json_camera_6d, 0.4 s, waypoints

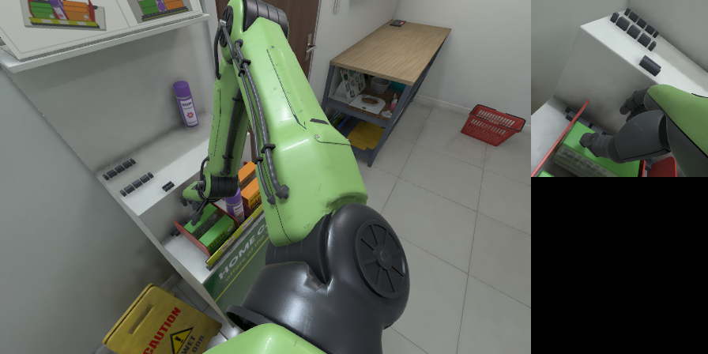R -196 106 663, -1 67 74, -80 -45 40, 56, tips 54 36 120, 25 109 120, 7 105 127, -10 41 87. Base. Head -62 48. Camera 1480, 0 -67 -74
{"arm": {"position": [-0.196, 0.106, 0.663], "rotation": [-0.602, 0.585, -0.543, -0.799, -0.451, 0.399], "gripper": 0.056, "thumb": [0.054, 0.036, 0.120], "index": [0.025, 0.109, 0.120], "middle": [0.007, 0.105, 0.127], "ring": [-0.010, 0.041, 0.087]}, "base": [0.000, 0.000, 0.000], "head": [-1.081, 0.837]}

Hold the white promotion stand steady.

{"arm": {"position": [-0.196, 0.106, 0.663], "rotation": [-0.602, 0.586, -0.543, -0.798, -0.450, 0.400], "gripper": 0.029, "thumb": [0.059, 0.101, 0.075], "index": [0.026, 0.138, 0.102], "middle": [0.004, 0.152, 0.104], "ring": [-0.017, 0.140, 0.103]}, "base": [0.000, 0.000, -0.001], "head": [-1.079, 0.837]}
